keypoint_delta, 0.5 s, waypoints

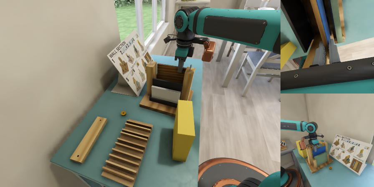R 174 382 587, 0 100 0, 42 0 91, 9. Camera 581, -5 67 74, 100 7 0

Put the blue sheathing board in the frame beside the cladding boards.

R501528501503501509496501492
